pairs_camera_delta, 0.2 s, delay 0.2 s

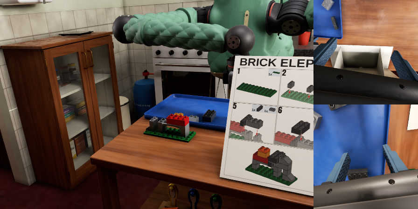R 258 6 887, 7 94 34, -34 34 -87, 66. L 489 -214 730, 7 94 34, 80 15 -58, 110. Camera 400, -7 -94 -34

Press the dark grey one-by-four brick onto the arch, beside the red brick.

R: position x=+82 y=+18 z=-9 rotation rx=-0.3 ry=-3.5 rz=-1.1 | L: position x=+0 y=+0 z=+0
